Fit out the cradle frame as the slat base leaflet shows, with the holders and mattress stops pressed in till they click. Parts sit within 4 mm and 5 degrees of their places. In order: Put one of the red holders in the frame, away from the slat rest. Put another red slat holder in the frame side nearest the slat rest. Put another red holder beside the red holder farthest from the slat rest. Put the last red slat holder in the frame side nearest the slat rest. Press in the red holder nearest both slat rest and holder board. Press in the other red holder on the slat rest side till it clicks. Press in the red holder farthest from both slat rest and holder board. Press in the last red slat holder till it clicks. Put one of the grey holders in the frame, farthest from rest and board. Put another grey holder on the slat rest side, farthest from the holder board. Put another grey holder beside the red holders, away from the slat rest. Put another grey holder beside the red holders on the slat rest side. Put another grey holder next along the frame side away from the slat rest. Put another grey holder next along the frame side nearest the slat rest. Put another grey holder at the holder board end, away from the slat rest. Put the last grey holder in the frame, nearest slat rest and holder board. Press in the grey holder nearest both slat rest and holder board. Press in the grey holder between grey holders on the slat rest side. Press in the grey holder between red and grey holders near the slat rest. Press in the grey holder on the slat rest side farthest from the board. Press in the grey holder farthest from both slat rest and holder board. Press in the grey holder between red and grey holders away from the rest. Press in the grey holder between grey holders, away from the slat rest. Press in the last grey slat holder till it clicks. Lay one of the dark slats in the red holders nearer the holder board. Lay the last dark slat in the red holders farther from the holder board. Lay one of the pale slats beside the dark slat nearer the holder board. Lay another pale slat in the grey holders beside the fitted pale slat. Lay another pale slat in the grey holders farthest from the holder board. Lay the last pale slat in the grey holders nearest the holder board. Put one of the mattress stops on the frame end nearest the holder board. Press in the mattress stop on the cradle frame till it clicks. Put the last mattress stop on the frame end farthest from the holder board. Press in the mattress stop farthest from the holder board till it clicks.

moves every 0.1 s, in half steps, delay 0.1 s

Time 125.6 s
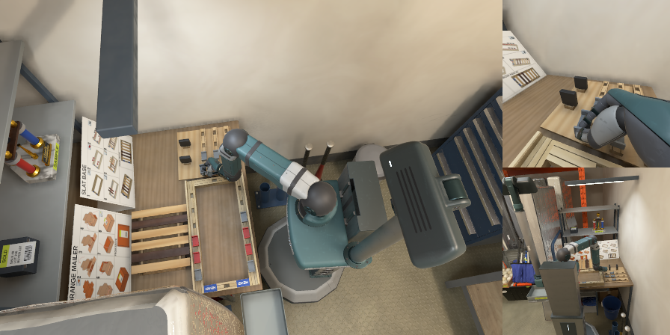C566 R421891416435573482485511598000t515537624i516553625m507544567e473764390

R485480404478498499500
R484492402476500498500
R484498402476500498500
R486500400478500497500
R486502400478498497500
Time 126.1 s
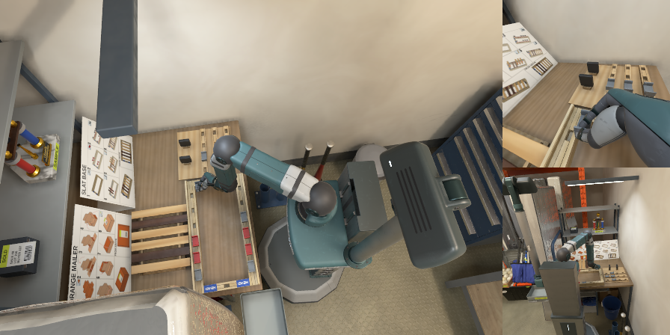C566 R418885391435569467485531594000t515537624i516553625m507544568e466755377

R486500400479500495500
R486500400479500495500
R486500400481500494500
R486504402481500494500
R489512424485500492500
